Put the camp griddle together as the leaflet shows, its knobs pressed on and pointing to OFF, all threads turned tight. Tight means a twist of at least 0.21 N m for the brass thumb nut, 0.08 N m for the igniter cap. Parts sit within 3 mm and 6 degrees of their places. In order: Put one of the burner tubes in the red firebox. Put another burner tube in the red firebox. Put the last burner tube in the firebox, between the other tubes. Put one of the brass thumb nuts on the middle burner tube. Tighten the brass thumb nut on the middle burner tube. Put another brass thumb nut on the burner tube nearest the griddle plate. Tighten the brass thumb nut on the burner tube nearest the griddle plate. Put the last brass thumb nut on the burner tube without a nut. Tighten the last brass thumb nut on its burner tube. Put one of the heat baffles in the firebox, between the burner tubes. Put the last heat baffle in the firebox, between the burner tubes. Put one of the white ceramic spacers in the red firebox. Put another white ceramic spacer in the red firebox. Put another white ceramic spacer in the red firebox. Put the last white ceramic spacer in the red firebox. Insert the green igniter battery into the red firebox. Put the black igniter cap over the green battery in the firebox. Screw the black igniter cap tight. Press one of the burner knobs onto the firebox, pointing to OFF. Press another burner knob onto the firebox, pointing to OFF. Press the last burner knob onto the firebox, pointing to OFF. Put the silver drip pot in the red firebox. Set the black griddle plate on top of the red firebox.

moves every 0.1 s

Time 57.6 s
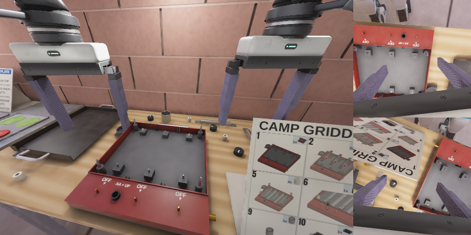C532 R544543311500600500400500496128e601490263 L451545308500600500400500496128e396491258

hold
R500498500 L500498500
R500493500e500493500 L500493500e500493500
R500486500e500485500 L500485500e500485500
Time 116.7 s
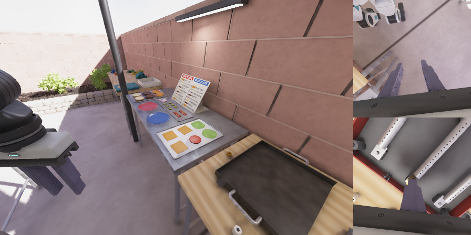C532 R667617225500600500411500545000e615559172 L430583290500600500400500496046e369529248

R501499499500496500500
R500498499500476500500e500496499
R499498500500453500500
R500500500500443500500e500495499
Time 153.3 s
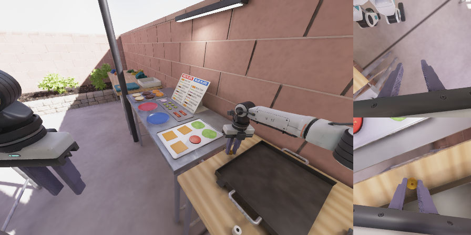C532 R572625361501600501600499503025e599547291 L430583290500600500400500496046e369529248

R524466468499506501500e538479474 Le500501500
R531474458499507500500
R534485452499508500500
R536493449499508500500
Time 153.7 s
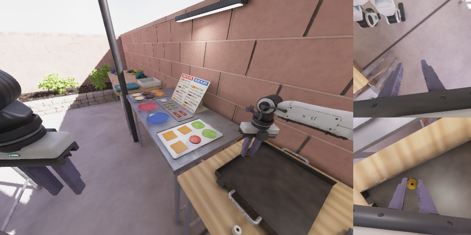C532 R585614344501600501600499493025e618540277 L430583290500600500400500496046e369529248

R537496449499508500500
R536497449499508500500
R535498449499509500500
R536498448499509500500
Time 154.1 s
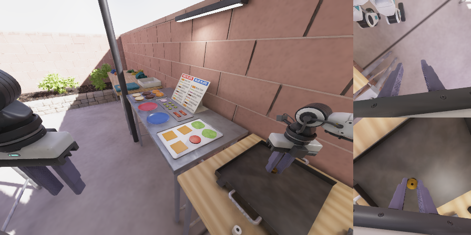C532 R600612322501600501598500480025e632541254 L430583290500600500400500496046e369529248

R536498448499508500500
R535498449499508500500
R535498449499508500500
R536498449499508500500
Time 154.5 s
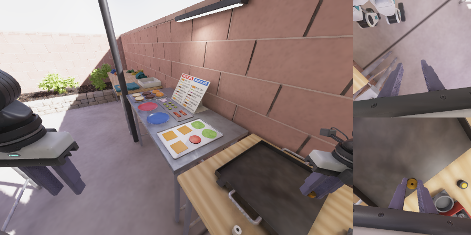C532 R616611300501600501595500468025e638544227 L430583290500600500400500496046e369529248

R536498450499508500500e496509442
R535499450499508500500e491513445
R535499450499508499500e488511449
R535499450500508499500e484507451
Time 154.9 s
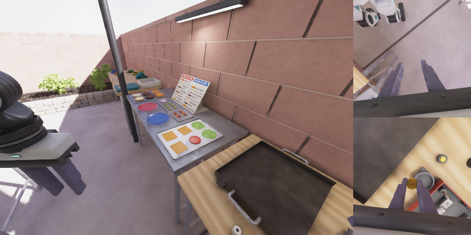C532 R632611278501600501590500457025e634549202 L430583290500600500400500496046e368529248

R536499450499508500500e482506455
R536501451500508500500e480504460
R535505453499507499500e481503466
R527510464499506499500e486503478
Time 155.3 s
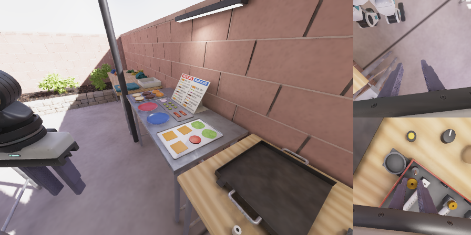C532 R648612256501600501585500447025e626551184 L430583290500600500400500496046e369529248

R518513476499504500500
R509509489
hold
R500500500500500499500
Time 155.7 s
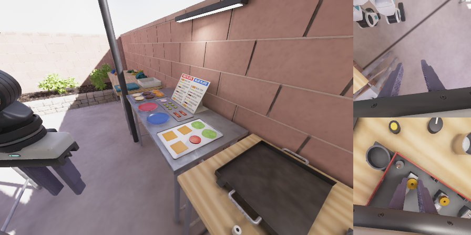C532 R653615250501600500583500444025e623552180 L430583290500600500400500496046e368529248

hold
hold
R499502500
R499504501
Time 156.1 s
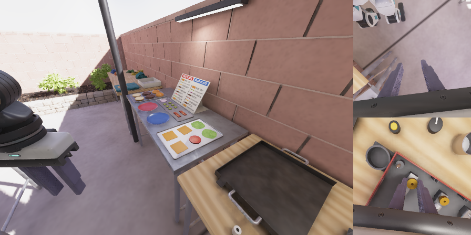C532 R652616250501600500583499444025e623552180 L430583290500600500400500496046e369529248

R499505501
R499505500
R500505500
R500505500
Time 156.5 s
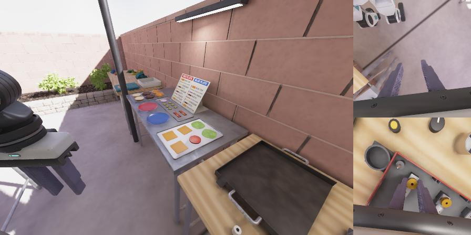C532 R652618250501600500583499444025e623552180 L430583290500600500400500496046e369529248

R500505500
R500504500
R500503500
hold
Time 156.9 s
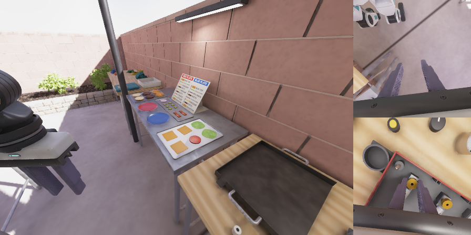C532 R652620250502600500583499444025e623552180 L430583290500600500400500496046e369529248

hold
R500501501500516500500e500505501
R500501501500533500500
R500501501501538501500
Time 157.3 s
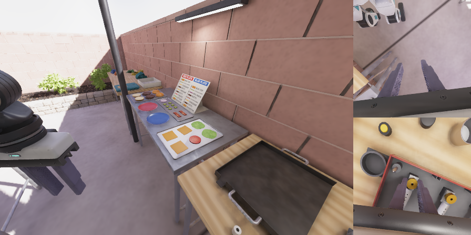C532 R652620250502600500567499426025e623553180 L430583290500600500400500496046e369529248

R500501501501538500500e500504501
R500501501500539500500
R500501501500536500510e500506501
R500501501501522500508
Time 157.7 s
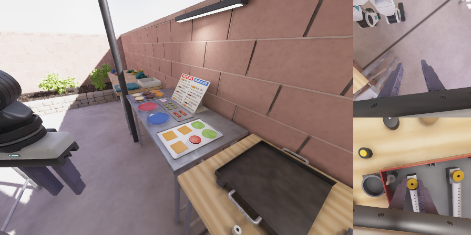C532 R652620250501600499517499401025e623554181 L430583290500600500400500496046e369529248

hold
R500501500500501500500
R500499500
R500493499
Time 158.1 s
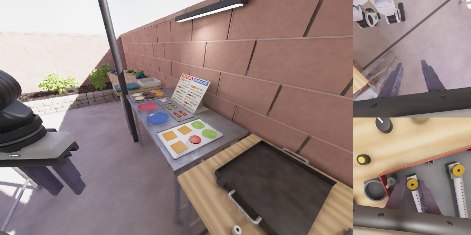C532 R652620250501600500510499400033e623555181 L430583290500600500400500496046e369529248

R501487499501500501500
R500490499
R500495500500500500467
hold
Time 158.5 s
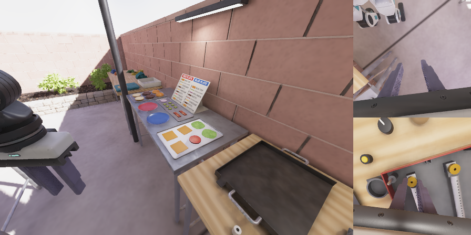C532 R652616250500600500510500400012e623554180 L430583290500600500400500496046e369529248

hold
hold
R500501500
R500505500
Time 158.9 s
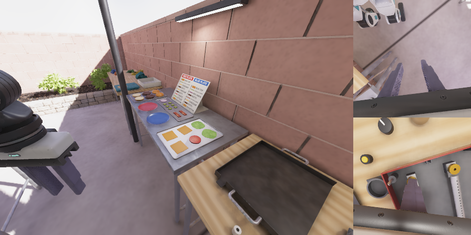C532 R652616250501600500510500400000e623554181 L430583290500600500400500496046e369529248

R500508500500504500500
R500506500500524500500e500503501
R500504500500546501500e500505501
R500504500500556501500e499507500
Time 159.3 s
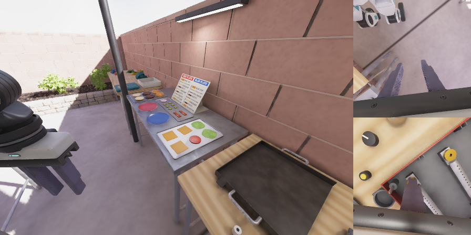C532 R653617250500600500465500406000e623555181 L430583290500600500400500496046e369529248

R500504500500559500500e499508501
R500504500500559500500e498508499
R500504500500559500500e498508499
R500504500500559500500e498508499
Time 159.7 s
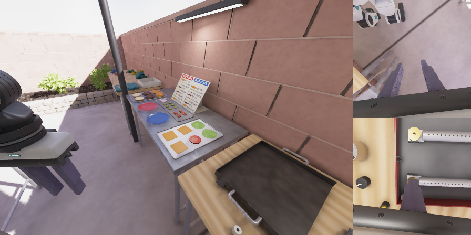C532 R653617250501600500405501468000e623558181 L430583290500600500400500496046e369529248

R500504500500555500500e498507499
R500504500500534500500
R500504500500512500500
hold
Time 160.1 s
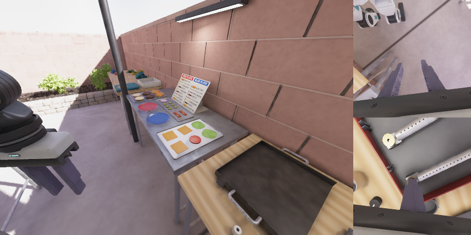C532 R653617250501600500400501508000e623560182 L430583290500600500400500496046e369529248

hold
R500501500
R500498500500497500500
R500498500500476500500
R500499499500453500500e500496499
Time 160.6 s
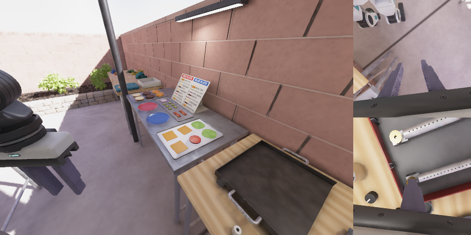C532 R652617250501600500401501483000e623558181 L430583290500600500400500496046e369529248

R500499500500443500500
R500500500500441500500e500494498
R500500500500441500500e500494498
R500500500500441500500e500497499
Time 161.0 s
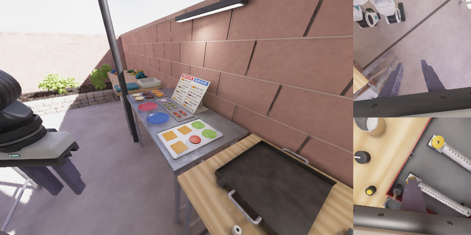C532 R652617250500600500451500413000e623556181 L430583290500600500400500496046e369529248

R500500500500441500500
R500500500500441500500e501494500
R500500500500441499500e500495499
R500500500500441499500e500498500
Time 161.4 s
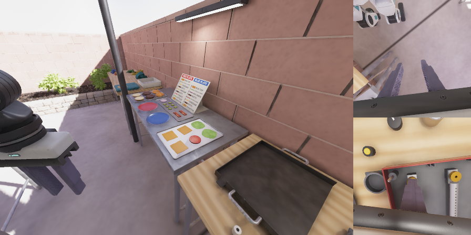C532 R652616250501600500537500407000e623554180 L430583290500600500400500496046e369529248

R500500500500441500500
R500500500500441500500e501496501
R501500500500441500500
R500500500500440500500e500496499
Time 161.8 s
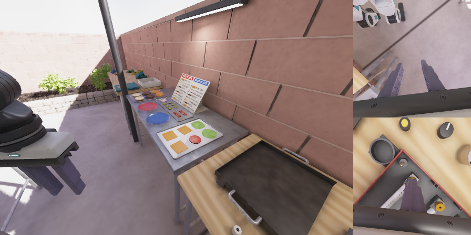C532 R652616250500600500596500471000e623552180 L430583290500600500400500496046e369529248

R500500500500440500500e500499500
R500500500500441500500
R500500500500441500500e500495499
R500500500500441499500e500498500
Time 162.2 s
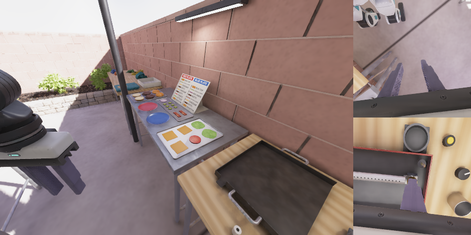C532 R652616250500600501582500557000e623550180 L430583290500600500400500496046e369529248

R500500500500441499500
R500500500499441500500e501498501
R500500500499441500500
R500501500500441500500e500498500
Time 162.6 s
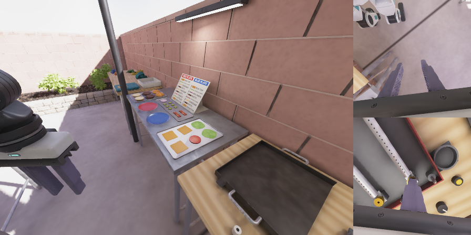C532 R652616250500600500507500600000e623549180 L430583290500600500400500496046e369529248

R500500500500441500500
R500500500500441500500e500499500
R500500500499441500500
R500501500500445499500e500498500
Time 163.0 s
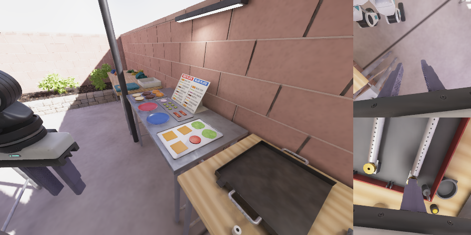C532 R652617250500600500427500568000e624548180 L430583290500600500400500496046e369529248

R500503500500466500500
R500505499500492500500
R500504500500523500500e500501500
R500504500500548500500e500505501
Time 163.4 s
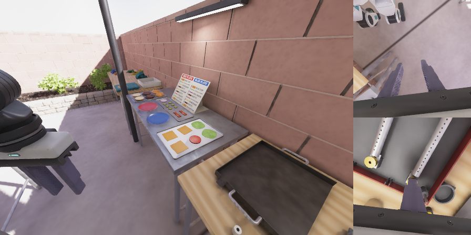C532 R653617250501600501430500572000e624547180 L430583290500600500400500496046e369529248

R500504500500558500500e500506501
R500504500500560500500e500503500
R500504500500560500500e499502498
R500504500501561500500e499503499
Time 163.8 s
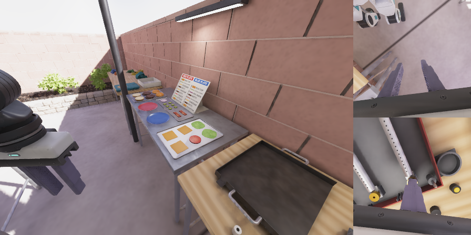C532 R653617250501600500512500599000e624549180 L430583290500600500400500496046e369529248

R500504500501561500500e499506500
R500504500500560501500e499506499
R500504500500560501500e499505499
R500504500500561500500e499505499
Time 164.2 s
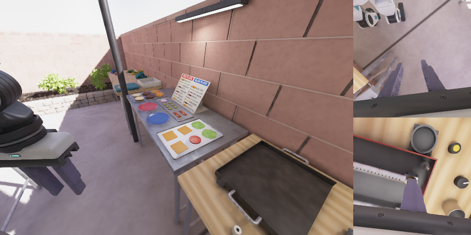C532 R653617250500600500585500553000e624551181 L430583290500600500400500496046e369529248

R500504500501561500500e499505500
R500504500501560500500e499505500
R500504500500560500500e499504499
R500504500500561500500e499504499
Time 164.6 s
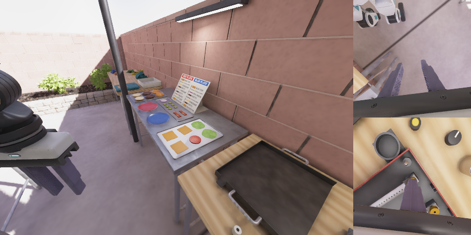C532 R653617250500600500594500467000e623552181 L430583290500600500400500496046e369529248

R500504500500561500500e499504499
R500504500500560500500e499507500
R500504500500560500500e499507500
R500504500501560500500e498507499
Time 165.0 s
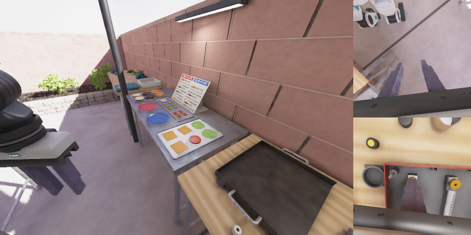C532 R653617250500600500533500406000e623555181 L430583290500600500400500496046e369529248

R500504500501561500500e498506499
R500504500500561500500e499506500
R500504500500560500500e499506500
R500504500500560500500e499508501
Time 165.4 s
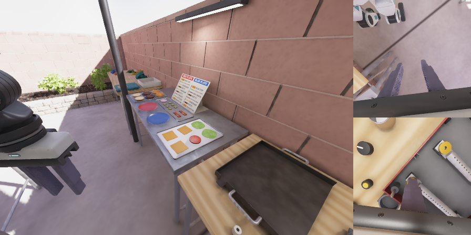C532 R653617250501600500447501415000e623557181 L430583290500600500400500496046e369529248

R500504500500561501500e499508501
R500504500501561501500e498508500
R500504500500560500500e498507499
R500504500500556500500e498508500
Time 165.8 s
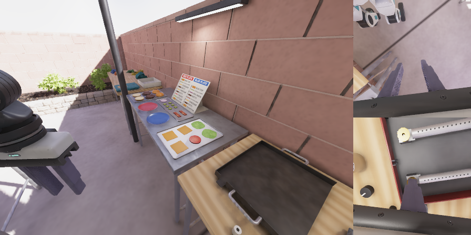C532 R653617250501600500401501487000e623560182 L430583290500600500400500496046e369529248

R500504500500536500500
hold
hold
hold
R500501500
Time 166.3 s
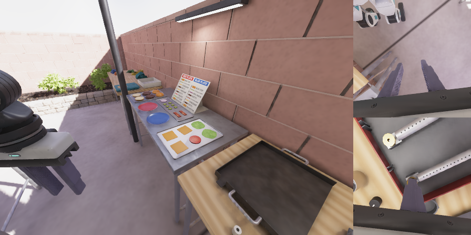C532 R653617250501600500400501508000e623561182 L430583290500600500400500496046e369529248

R500498500500497500500
R500498500500476500500
R500499500500454500500e501483495
R500500500500444500500
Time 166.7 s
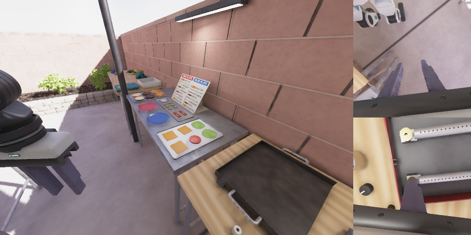C532 R652617250500600500407500463000e623557181 L430583290500600500400500496046e369529248

R500500500500441500500e501491499
R500500500500440500500
R500500500500441500500e500495499
R500500500500441500500
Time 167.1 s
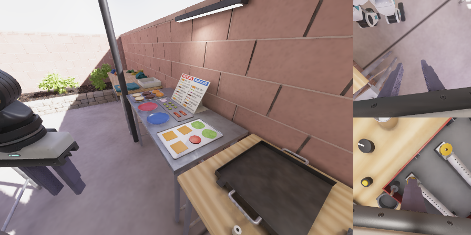C532 R652617250500600500471500404000e623554181 L430583290500600500400500496046e369529248

R500500500500441500500e500497499
R500500500500441499500
R500500500500441499500e500498500
R500500500500441500500
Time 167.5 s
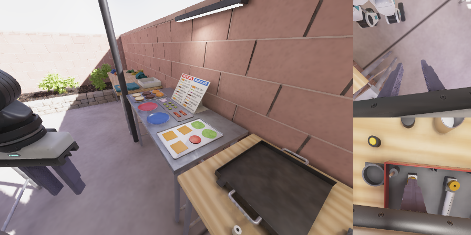C532 R652617250501600500557500418000e623552180 L430583290500600500400500496046e369529248

R500500500500441500500e500498500
R500500500500441500500
R500500500500441500500e500498500
R500500500500441500500
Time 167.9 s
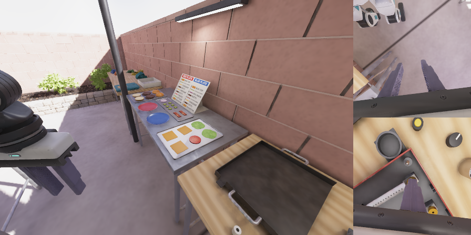C532 R652617250500600501600500493000e623551180 L430583290500600500400500496046e369530248

R500500500500441500500e500496499
R500500500499441500500e501499501
R500500500499441500500
R500500500500441500500e500498500
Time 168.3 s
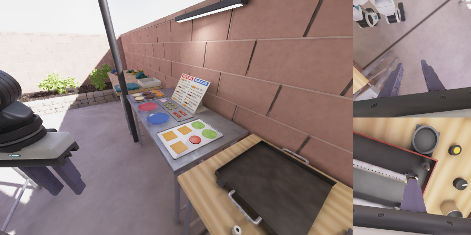C532 R652617250500600500568500573000e624549180 L430583290500600500400500496046e369529248

R500500500500441500500
R500500500500441500500e500499500
R500500500500441500500
R500501500500441500500e500499500
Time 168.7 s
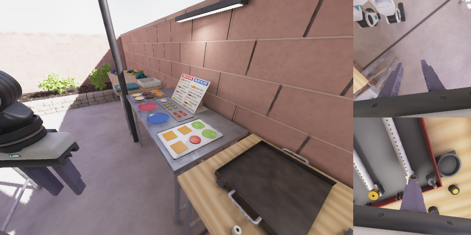C532 R652617250500600500485500599000e624548180 L430583290500600500400500496046e369529248

R500500500500441499500
R500500500500441499500e500498500
R500500499499445500500
R500503500499465500500
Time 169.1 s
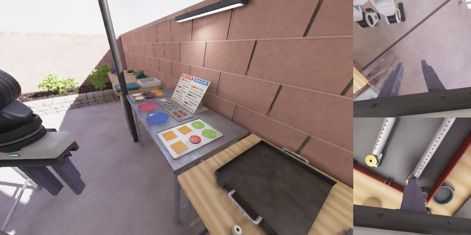C532 R652617250500600500417500556000e624546180 L430583290500600500400500496046e369529248

R500505500500492500500
R500504500500523500500e499506499
R500504500500547500500e500505500
R500504500500558500500e500503500
